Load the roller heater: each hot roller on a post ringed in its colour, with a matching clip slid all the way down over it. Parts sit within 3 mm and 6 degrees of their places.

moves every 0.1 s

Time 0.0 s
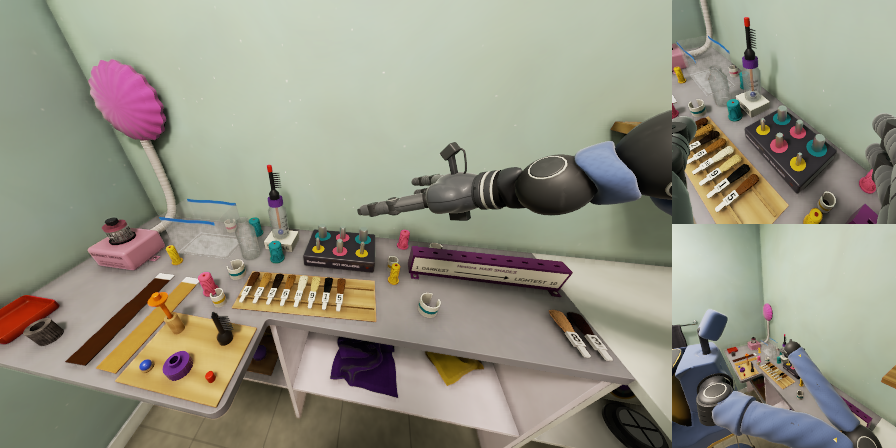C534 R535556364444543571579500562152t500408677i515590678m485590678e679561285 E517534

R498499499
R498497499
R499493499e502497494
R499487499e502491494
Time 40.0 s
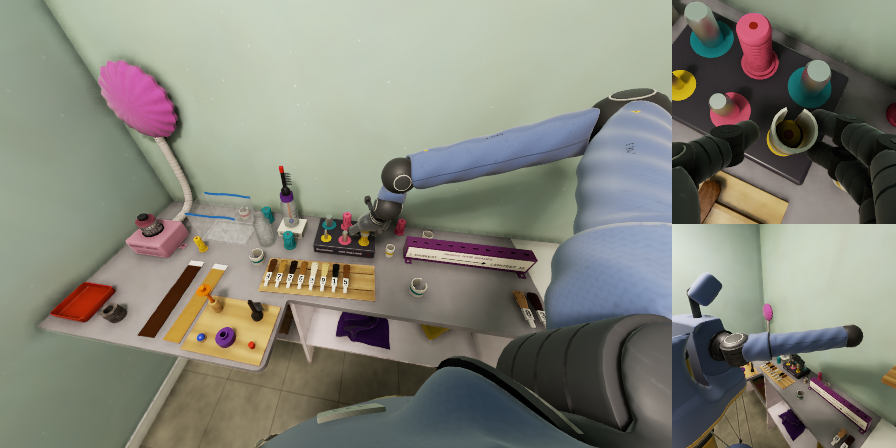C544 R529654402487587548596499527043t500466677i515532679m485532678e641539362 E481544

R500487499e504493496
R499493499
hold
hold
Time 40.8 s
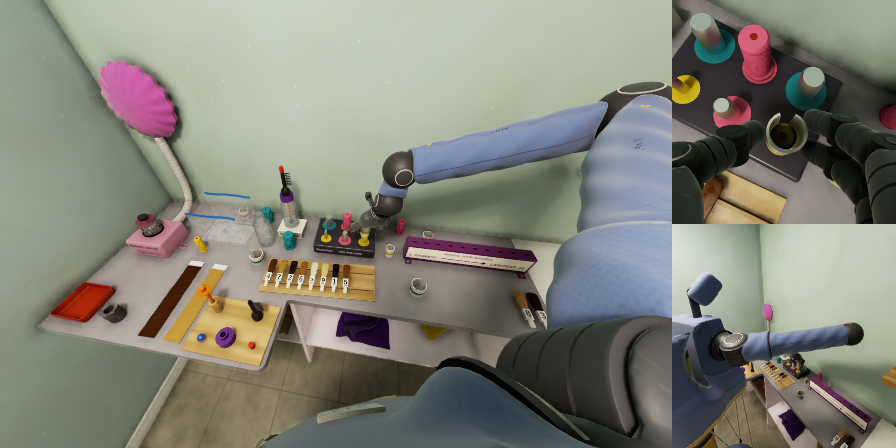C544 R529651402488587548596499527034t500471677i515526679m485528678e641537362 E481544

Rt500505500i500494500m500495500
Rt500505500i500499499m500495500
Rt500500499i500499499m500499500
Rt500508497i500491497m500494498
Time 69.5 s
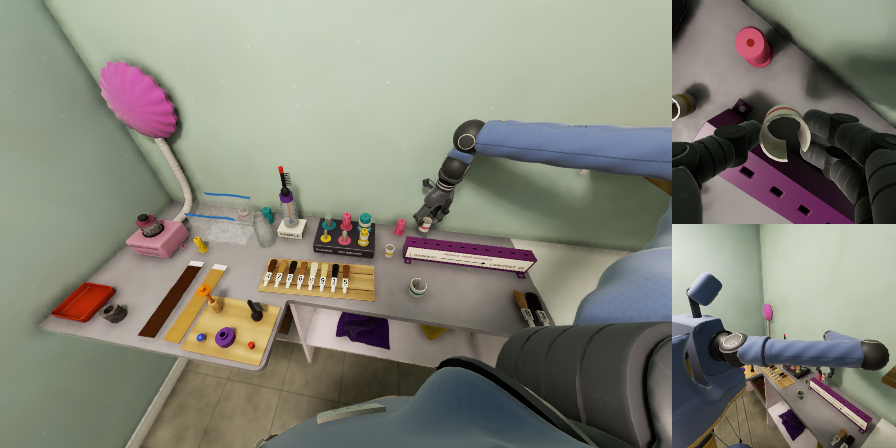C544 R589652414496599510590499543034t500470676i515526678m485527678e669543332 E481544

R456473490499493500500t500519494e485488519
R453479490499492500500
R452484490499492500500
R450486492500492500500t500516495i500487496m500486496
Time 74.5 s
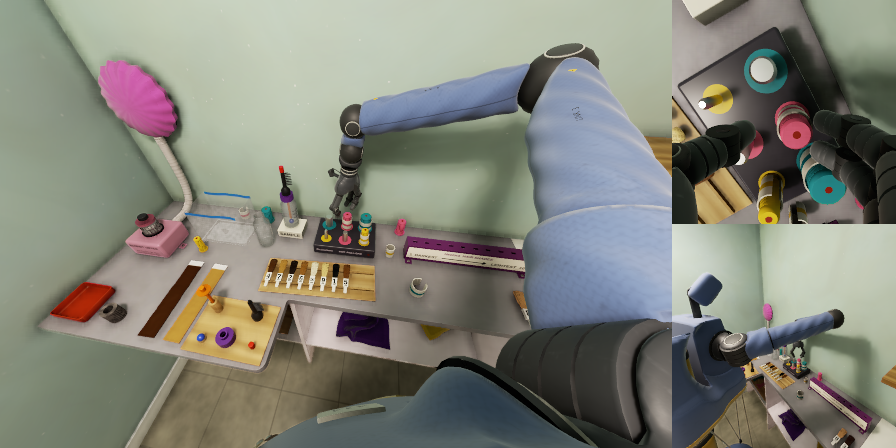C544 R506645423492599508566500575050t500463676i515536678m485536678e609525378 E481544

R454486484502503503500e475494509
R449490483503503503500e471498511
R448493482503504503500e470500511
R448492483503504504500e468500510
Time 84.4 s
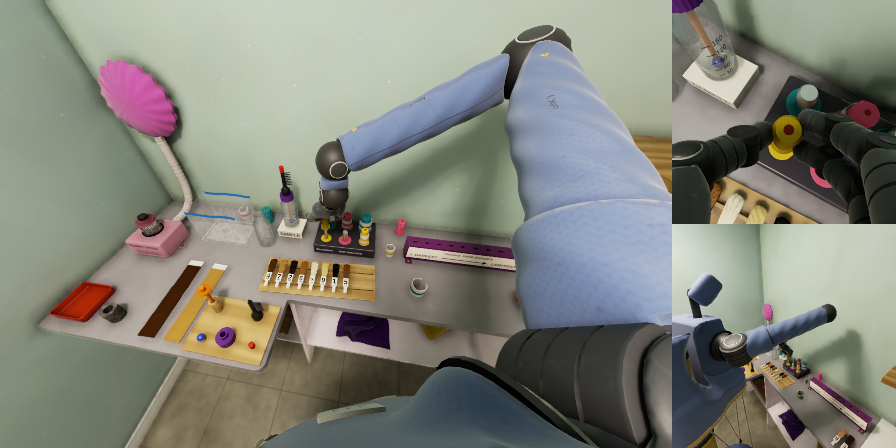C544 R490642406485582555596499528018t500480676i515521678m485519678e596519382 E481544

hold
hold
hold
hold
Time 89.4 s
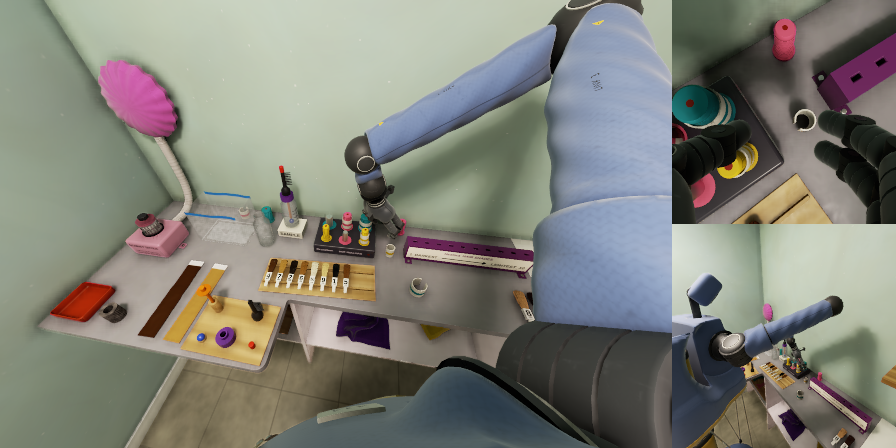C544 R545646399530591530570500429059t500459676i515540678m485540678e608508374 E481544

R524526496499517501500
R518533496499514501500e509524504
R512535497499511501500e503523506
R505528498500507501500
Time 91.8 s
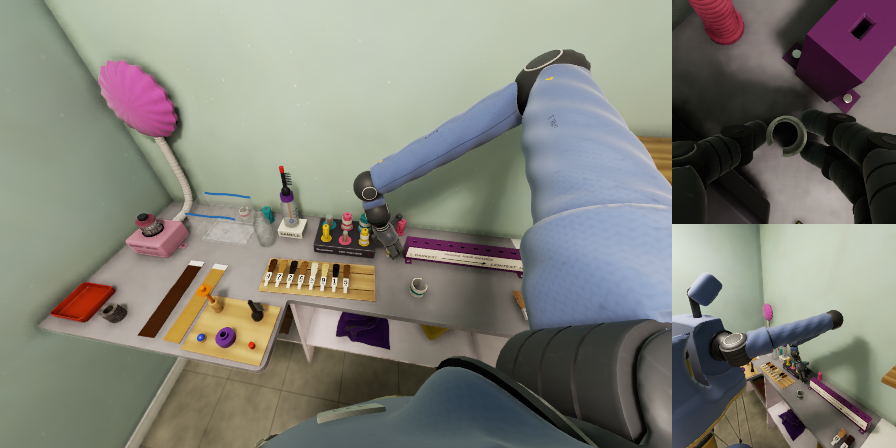C544 R556676397534592519548500412027t500475677i515524678m485526678e608527379 E481544

Rt500519492i500485494m500485495
Rm500486496
Ri500485495
R499497499e499498500
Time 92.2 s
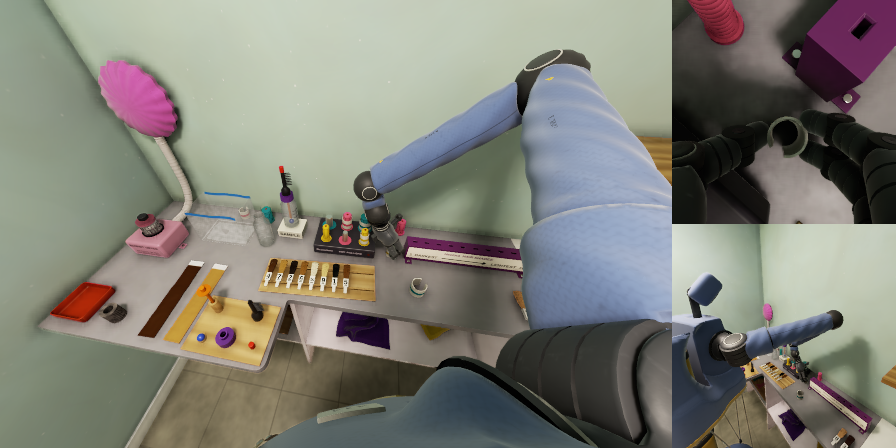C544 R556676397534592519548500412024t500477675i515523677m485524677e608527379 E481544

R499489499
R499478499500499500500
R497464498500494500500
R493453498500489500500e516472486
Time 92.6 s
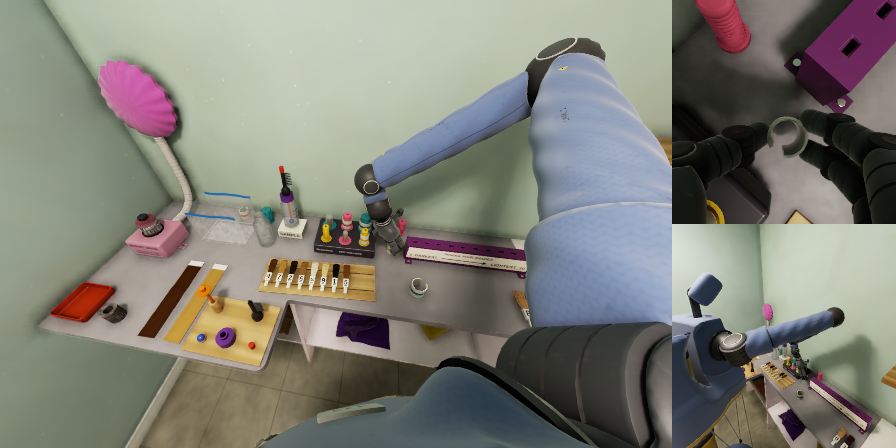C544 R555667397533592520552500414024t500477676i515523677m485524677e611521377 E481544

R487450500499485500500e511471486
R481452501499483500500e507474488
R475458502499482500500e502478491
R471464503499482500500e498481494
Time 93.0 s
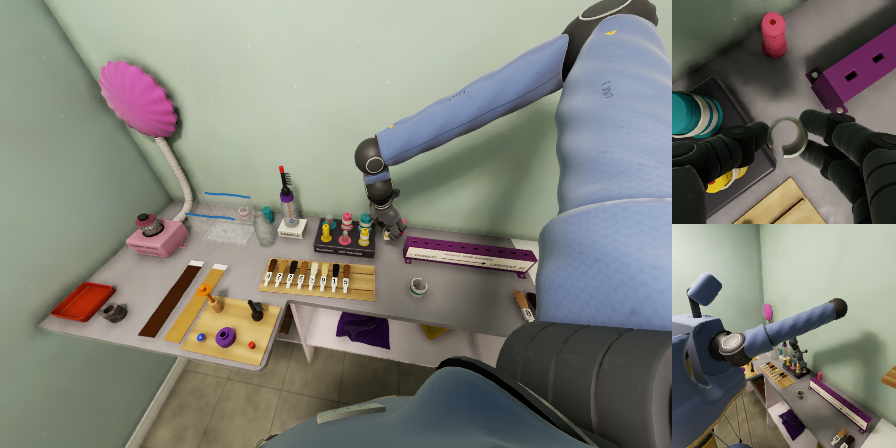C544 R548648398527593527571500430024t500477676i515523677m485524678e613509372 E481544

R467471504499482500500e493484497
R465476504499482500500
R463481504500482500500
R462485504500482500500
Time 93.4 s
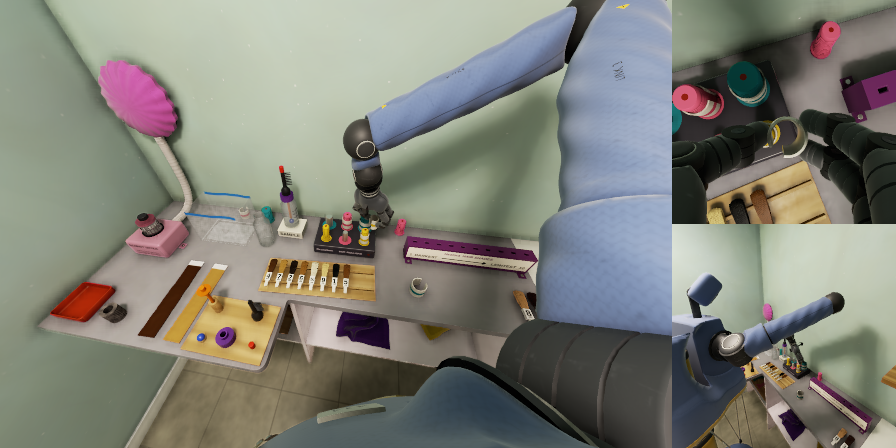C544 R535638400520593531586499448024t500477676i515523677m485524677e608502372 E481544

R461489504499482500500
R459491505499482501500e486496504
R457492505499481501500
R455492505499481500500
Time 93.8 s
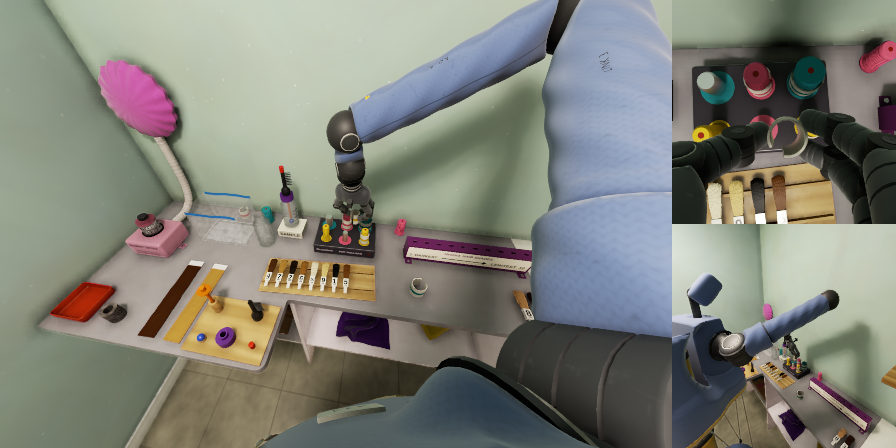C544 R515633403509593535597499477024t500477676i515523677m485524678e599499374 E481544

R454496505500482500500
R452500506500483501500
R457508505499486501500e477509510
R465516504500489501500e478512511
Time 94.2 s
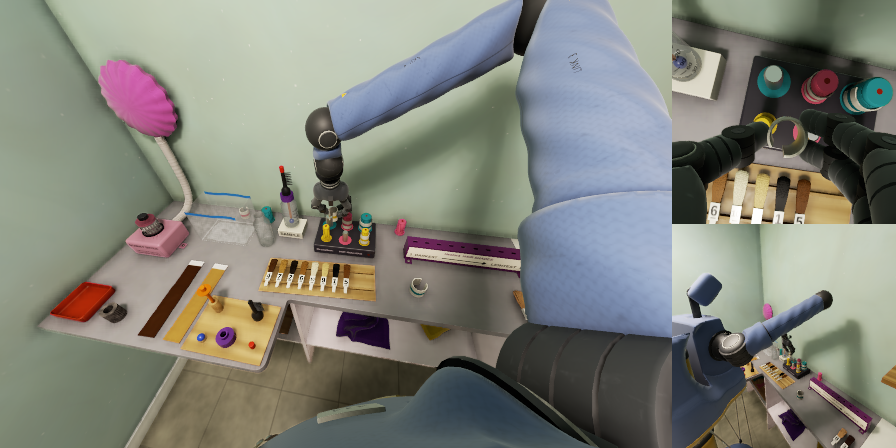C544 R495634406501594535600498502024t500477676i515523677m485524678e588500378 E481544

R479518502500493501500e488515509
R492516499e501523508
R499509498e507519505
Re505511502
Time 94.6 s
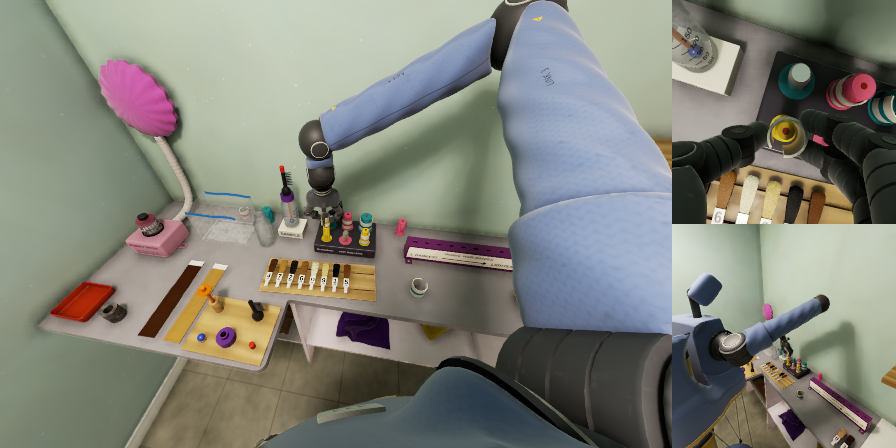C544 R490641407498594534600499508024t500477676i515523677m485524678e584506381 E481544

R500498499
hold
R499499499
R499504499500500499500
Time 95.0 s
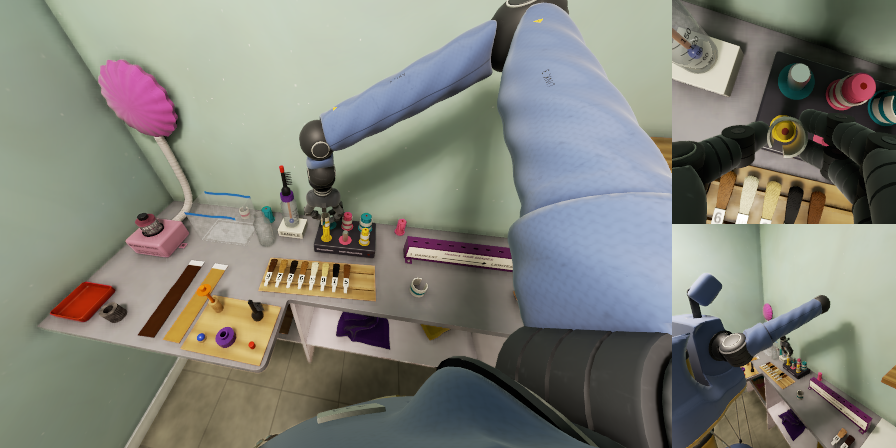C544 R490641407498594535600499508024t500477676i515523677m485524678e585507382 E481544

R500509499499500499500
R499510499
R500511499
R500512498
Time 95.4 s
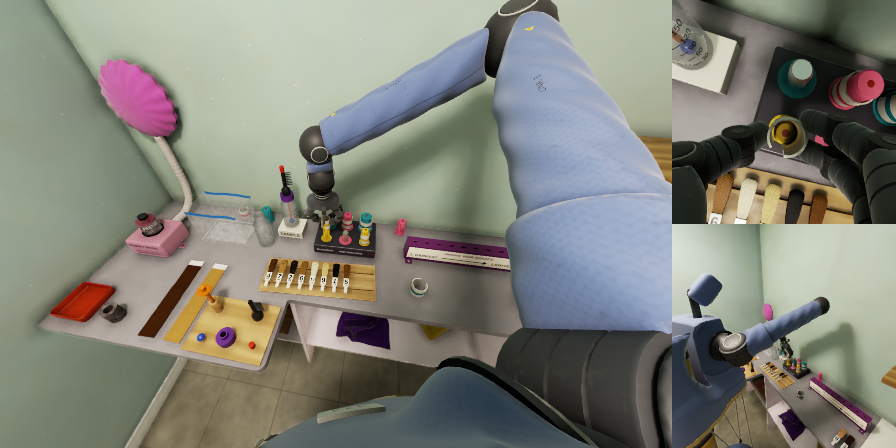C544 R490646407499594534600498508024t500477675i515523677m485524677e583510383 E481544

R499514498
R499518498
R500522499e503527507
R500524499e508533507
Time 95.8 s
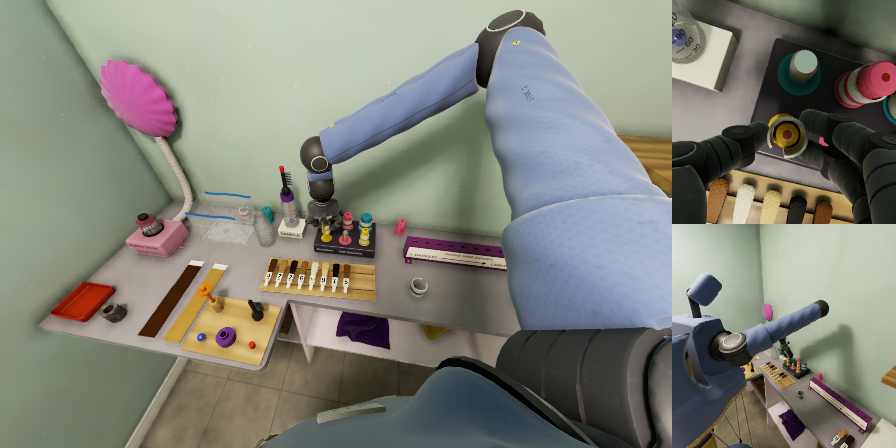C544 R490652407499594534600498508024t500477675i515523677m485524677e583516385 E481544

R500523499e506530506
R500519498t500516494m500486495
R499513498
R499508498
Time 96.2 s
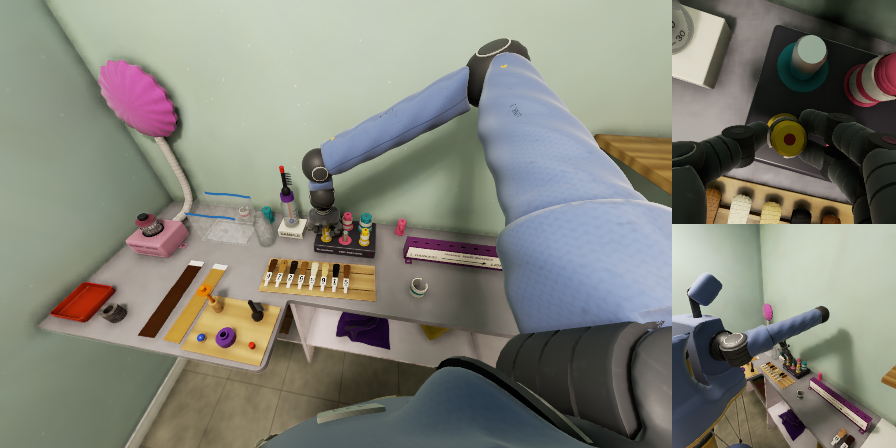C544 R490661407499594534600498508024t500477675i515523677m485524677e583525387 E481544

hold
R500501498
hold
Rt500513496i500489497m500489497
Rt500504499i500496499m500496499
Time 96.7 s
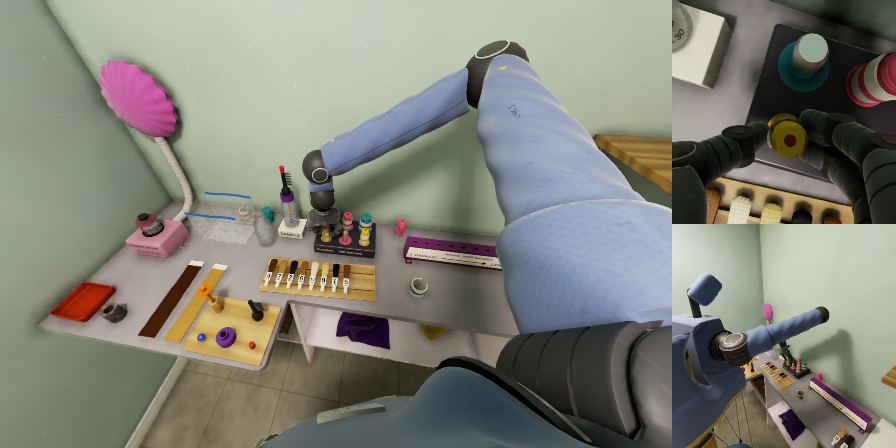C544 R490661407499594534600498508025t500476676i515523678m485524677e583525387 E481544

R500500498t500499500i500501500m500501500
Rt500498500i500502500m500502500
Rt500497500i500503500m500503500
Rt500496500i500504500m500504500
Rt500494500i500506500m500505500
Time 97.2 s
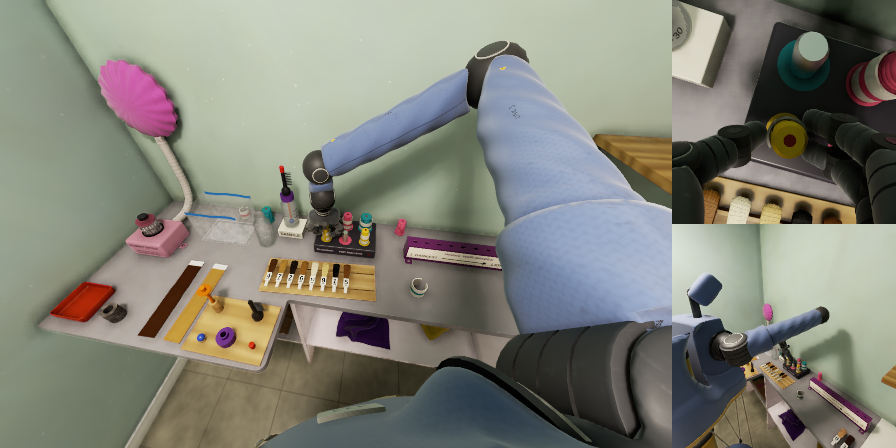C544 R490662407499594534600498508032t500473676i515526678m485527677e583525387 E481544

Ri500504500m500503500
R499496499i500503500
R499489499
R499479499t500499501m500501501
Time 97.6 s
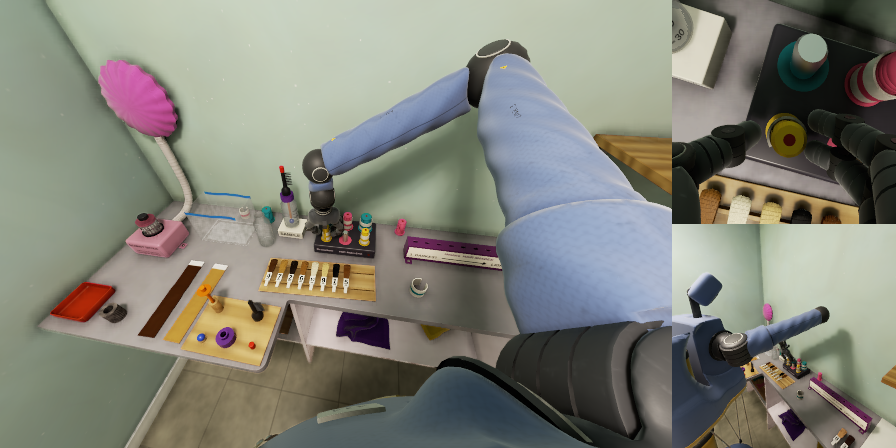C544 R490661407499594534600498508040t500468676i515531678m485530677e583524387 E481544

R497466498499500500500
R492457497e502474493
R479458496498501500500
R465465495496501499500
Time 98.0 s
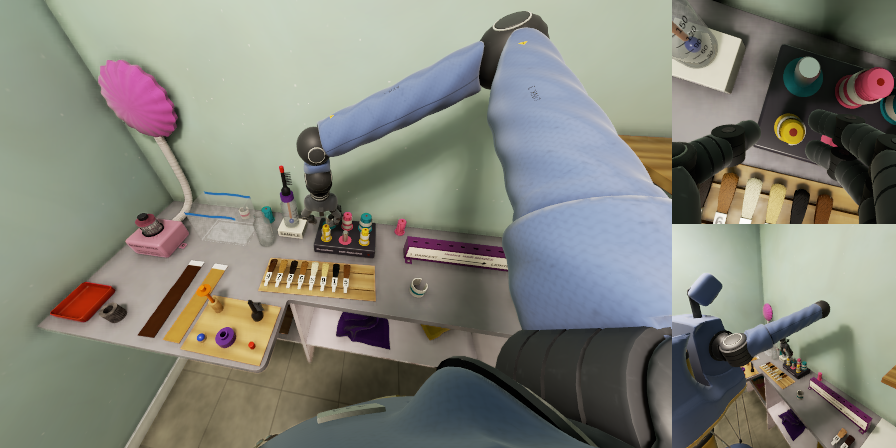C544 R486644406498595532600499508042t500467677i515531678m485532678e582514384 E481544

R454475495494501499500
R448483494494501499500
R448489494494502500500e454497504
R446491493494502500500
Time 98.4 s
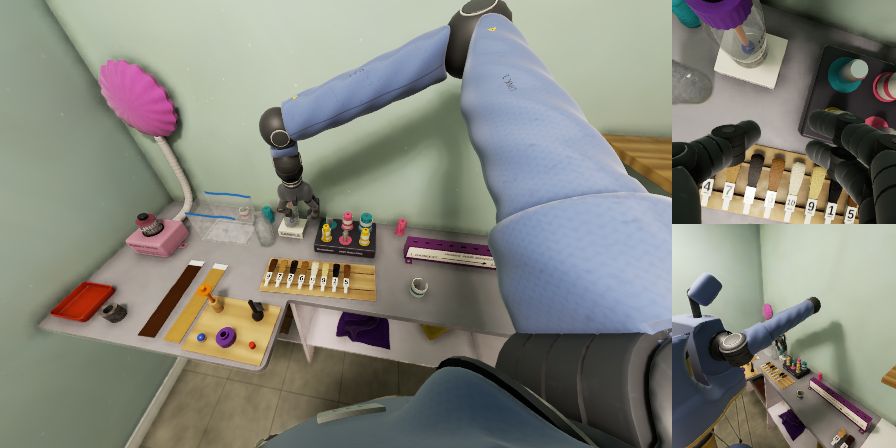C544 R465636404500597523600498506042t500467677i515531678m485531678e564510386 E481544

R447493495493501500500
R447494498493501500500
R446494502493502501500
R446494505493502501500
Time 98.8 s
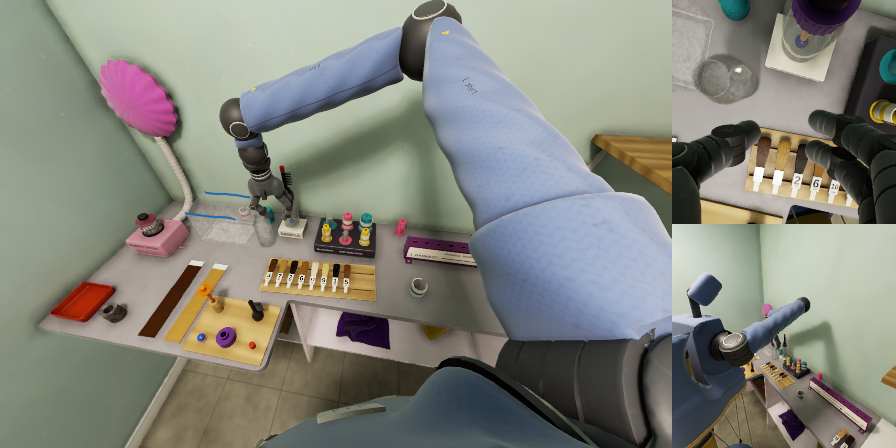C544 R443634403501599513600499504042t500467677i515531678m485531678e543512386 E481544

R447494507493501501500e451508496
R447494509493501500500e448504492
R448493511493502501500e443498487
R448494514494502501500e442502485
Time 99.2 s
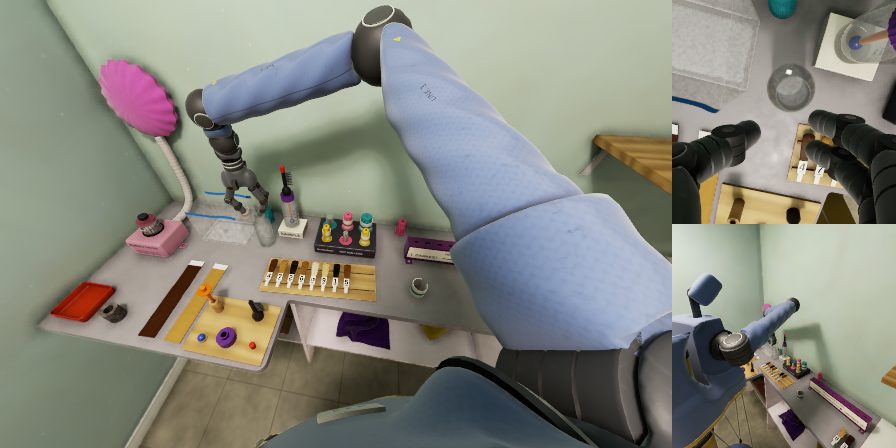C544 R420632407501600501600499501042t500467677i515531678m485531678e521512382 E481544

R449493516494502501500e441510484
R451495517494501501500
R454495518495501501500
R457495517496501500500
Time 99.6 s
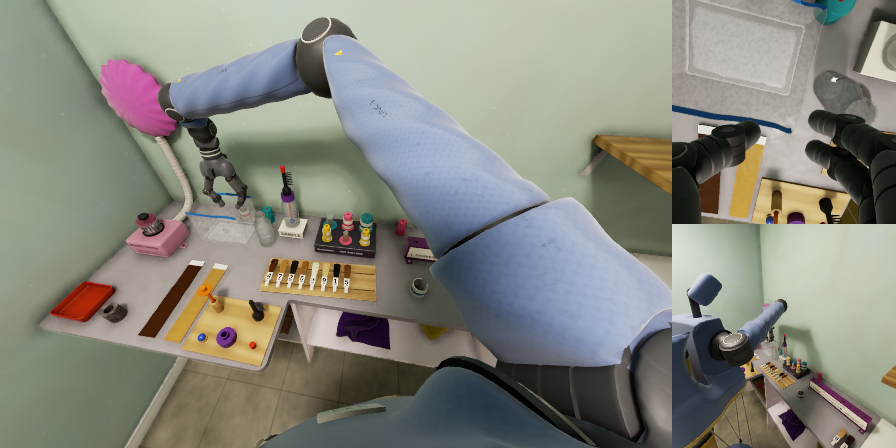C544 R399630415500600491600500499042t500467677i515531678m485531678e495517374 E481544

R462497514497501500500
R467501511499501501500e438526467
R472504510499501501500e443528465
R480507507e458525473
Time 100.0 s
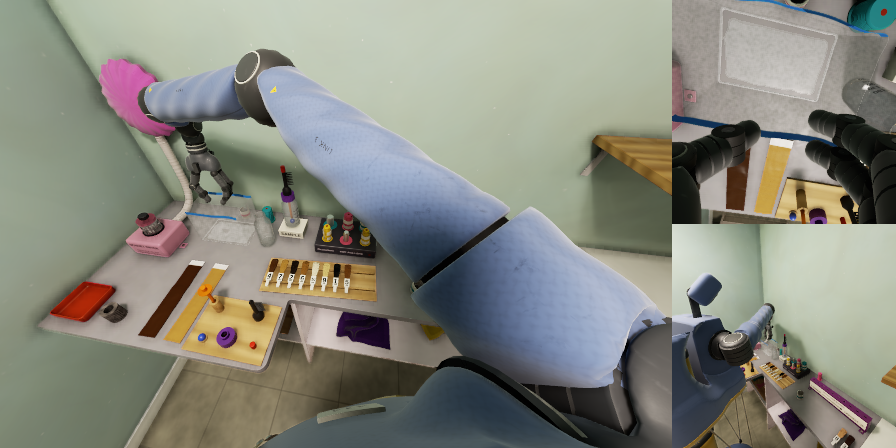C544 R386630420500599486600500498042t500467677i515531678m485531678e470527360 E481544

R489509503e477516484
R498508501e491509494
Re496507498
hold
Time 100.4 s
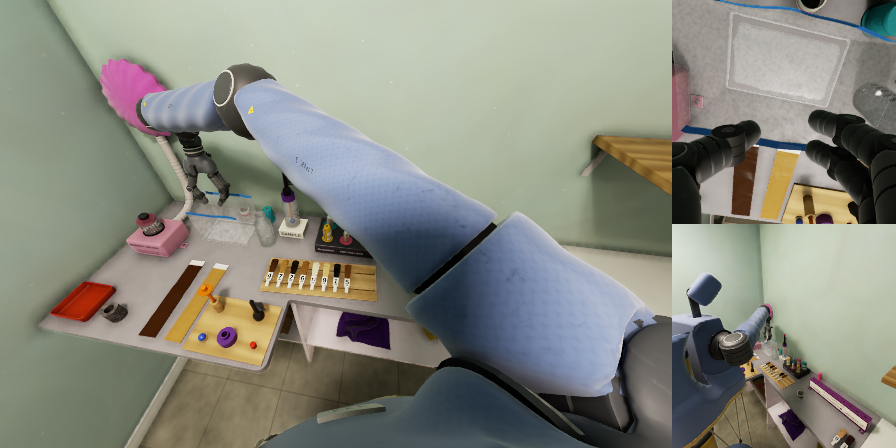C544 R381634422500599486600500498042t500467677i515531678m485531678e466529357 E481544

hold
hold
hold
R502500497
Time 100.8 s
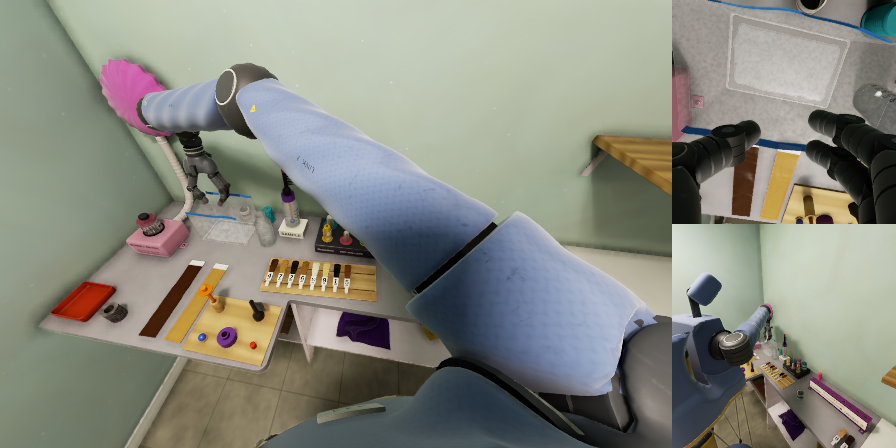C544 R381634422500599486600500498042t500467677i515531678m485531678e466529357 E481544

R503501497
R504500497
hold
hold
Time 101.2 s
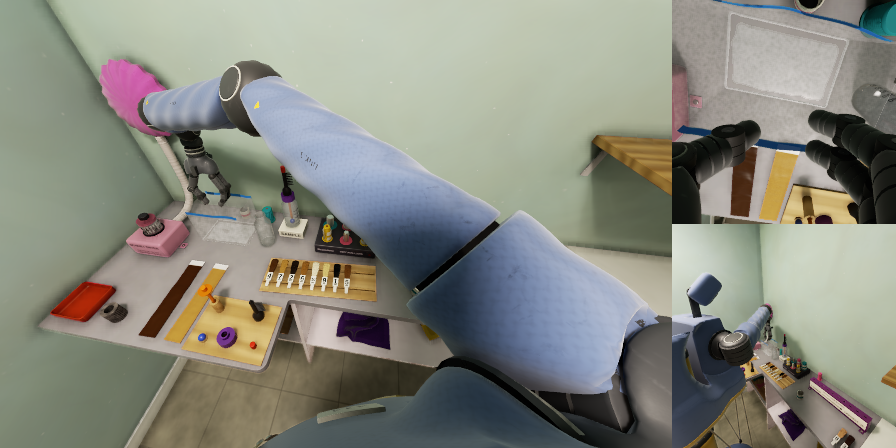C544 R382634422499599486600500498042t500467677i515531678m485531678e467529358 E481544

R501499498
R501500498t500504500i500497500m500496500
R501508497t500506500i500495500m500494500
R501518496
R501530494t500503499i500499500m500498499
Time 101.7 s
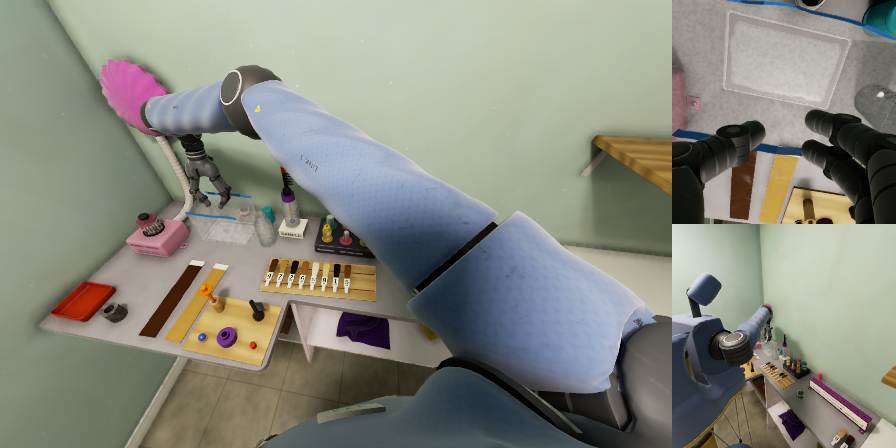C544 R382638422500599486600500498032t500472677i515527678m485527678e467531359 E481544

R500537494t500501500i500498500m500499500
R500539493
R500536494501500500500
R501531494
